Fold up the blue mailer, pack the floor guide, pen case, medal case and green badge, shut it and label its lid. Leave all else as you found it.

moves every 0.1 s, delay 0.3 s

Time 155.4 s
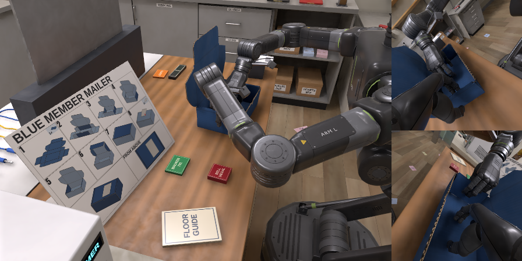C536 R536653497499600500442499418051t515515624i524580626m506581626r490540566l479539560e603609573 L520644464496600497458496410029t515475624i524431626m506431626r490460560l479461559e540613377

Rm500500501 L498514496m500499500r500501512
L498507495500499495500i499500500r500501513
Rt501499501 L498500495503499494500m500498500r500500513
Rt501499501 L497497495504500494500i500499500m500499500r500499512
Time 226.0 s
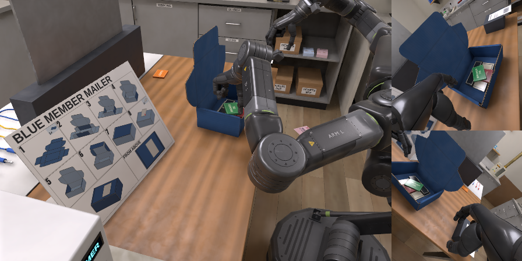C536 R582609541500600500402500518050t515514624i523579625m506579625r490540566l479539559e670588575 L525622454500600501553501415089t515505624i524401626m507402625r490459565l479461559e538600359

L496495480500493500500
L498497488500496500500
hold
hold
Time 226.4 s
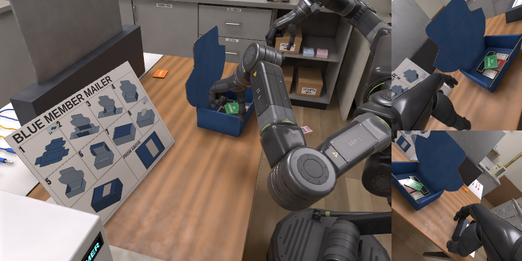C536 R582609541500600500402500518050t515514624i523579625m506579625r490540566l479539559e670588575 L522619439500600500568501427089t515505624i524401626m507402625r490459565l479461559e546598347

hold
hold
hold
L501499501
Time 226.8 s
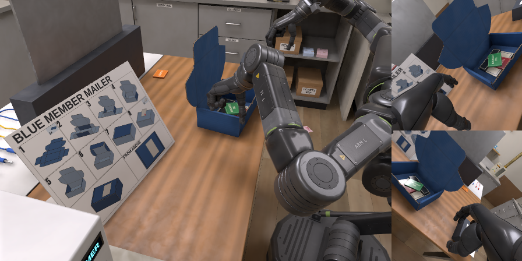C536 R582609541500600500402500518050t515514624i523579625m506579625r490540566l479539559e670588575 L521618436500600501571501429089t515505624i524401626m507402625r490459565l479461559e548597345

hold
hold
hold
R501497500 L501497500
R501492500e498499499 L501491499e500495501
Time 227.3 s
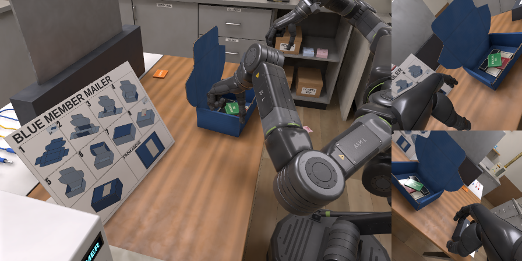C536 R582609541500600500402500518050t515514624i523579625m506579625r490540566l479539559e670588575 L521618436500600500571501429089t515505624i524401626m507402625r490459565l479461559e547597345

R501485499e497496499 L501484499e501491502
R501478499e497490498 L501478499e502485503
R502474499e497485497 L502474500e501483504
R502469500e496483497 L501470500e500481505
R501471500e496483497 L501471500e500481505
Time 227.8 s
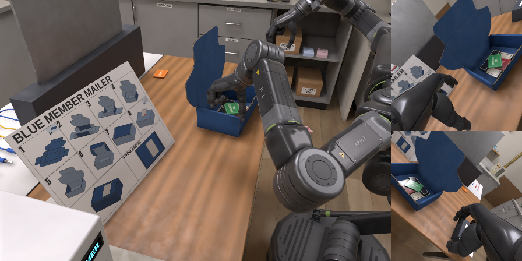C536 R582606541500600500402500518050t515514624i523579625m506579625r490540566l479539559e669587575 L521615436500600500571501429089t515505624i524401626m507402625r490459565l479461559e547596346

R500474500e498482497 L500474500e501481503
R500478500e500482497 L500477500e502481502
R500476500e499481497 L500476500e502480502
R500475500e499481497 L501475500e501480503
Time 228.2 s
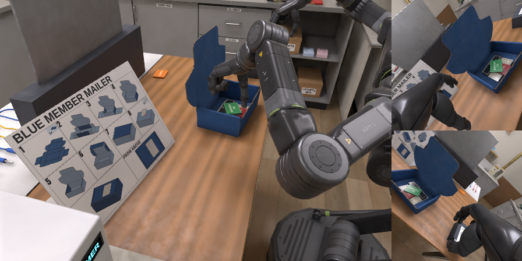C536 R583595540500600500402500518050t515514624i523579625m506579625r490540566l479539559e668581573 L522603436500600501571501429089t515505624i524401626m507402625r490459565l479461559e548588347

R500476500e499481498 L501476500e501480502
R500479500e499484498 L500480500e501483502
R500479500e498485498 L500479500e500483503
R500479500e498485498 L500479500e500483503
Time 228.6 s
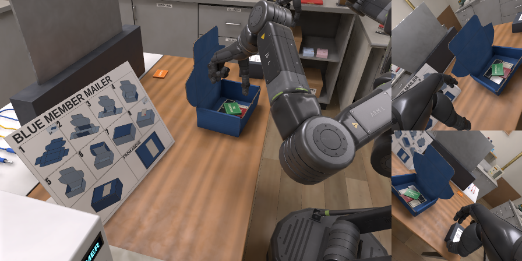C536 R583585541500600500402500518050t515514624i523579625m506579625r490540566l479539559e667573572 L521594436500600500571501429089t515505624i524401626m507402625r490459565l479461559e548580348

R500481500e498486498 L500481500e500484502
R501483500e498488498 L500482500e500487503
R501483500e498488498 L501483500e501487503
R500486500e499490498 L501486500e501487501
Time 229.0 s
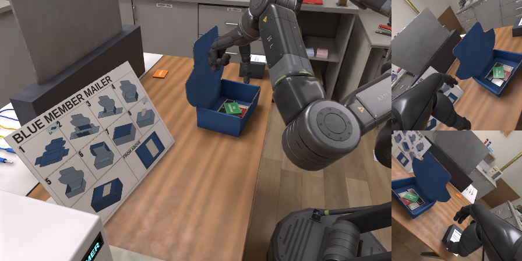C536 R582577541500600500402500518050t515514624i523579625m506579625r490540566l479539559e666566571 L521586436500600500571500429089t515505624i524401626m507402625r490459565l479461559e548573349

Re498497499 Le501494501
hold
hold
hold
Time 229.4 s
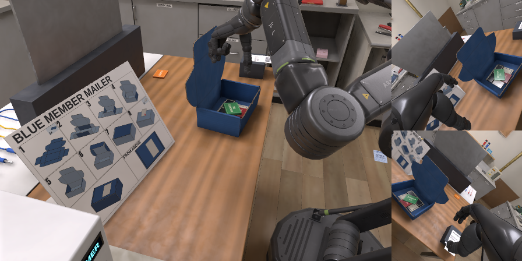C536 R582571541500600500402500518050t515514624i523579625m506579625r490540566l479539559e666561571 L521579436500600500571501429089t515505624i524401626m507402625r490459565l479461559e549568350

hold
hold
Le499504504
Le498513509
Le497521514
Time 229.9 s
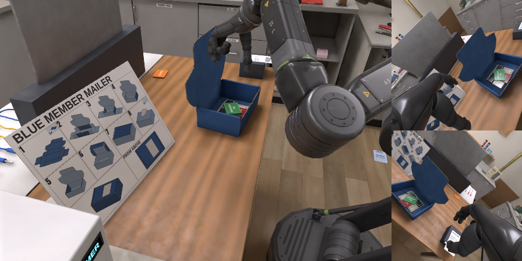C536 R582570541500600500402500518050t515514624i523579625m506579625r490540566l479539559e665562571 L521579436500600500571500429089t515505624i524401626m507402625r490459565l479461559e549568350

Le497525517
Le497526520
L501498500499500500500e496526524
Le497527526
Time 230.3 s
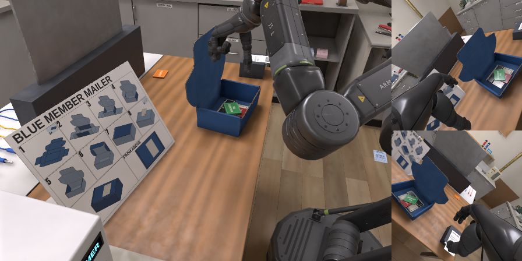C536 R582570541500600500402500518050t515514624i523579625m506579625r490540566l479539559e665562571 L521579436500600501571501429089t515505624i524401626m507402625r490459565l479461559e548572353

L501499500e498519520
hold
L501499499
hold
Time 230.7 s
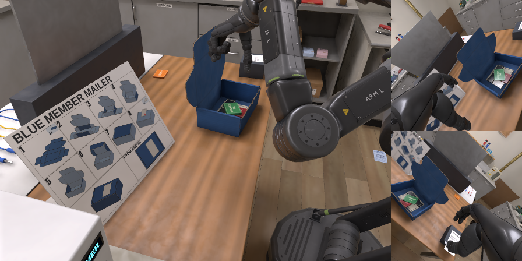C536 R582570541500600500402500518050t515514624i523579625m506579625r490540566l479539559e665562571 L521579436500600500571500429089t515505624i524401626m507402625r490459565l479461559e547583362

hold
hold
Re497504499
Re490514497
Re485523495
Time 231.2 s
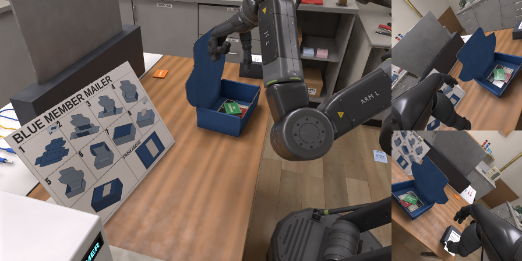C536 R582570541500600500402500518050t515514624i523579625m506579625r490540566l479539559e665562571 L521579436500600500571500429089t515505624i524401626m507402625r490459565l479461559e547585364

Re481526493
Re479526491
Re477526489
Re478524488
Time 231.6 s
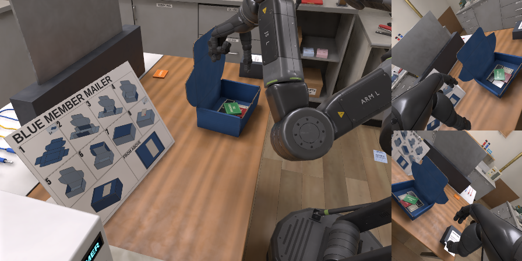C536 R582570541500600500402500518050t515514624i523579625m506579625r490540566l479539559e662567570 L521579436500600500571500429089t515505624i524401626m507402625r490459565l479461559e547585364

hold
Re493507496
hold
R502499499
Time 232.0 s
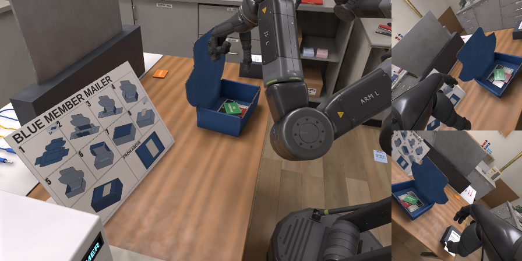C536 R582570541500600500402500518050t515514624i523579625m506579625r490540566l479539559e654577566 L521579436500600500571500429089t515505624i524401626m507402625r490459565l479461559e547585364

hold
hold
Lt505497501i500497499m500499500
Lt532478500i501485494m499491500r500501507l500500501
Lt554450488i502472487m499475496r499494532l500501514
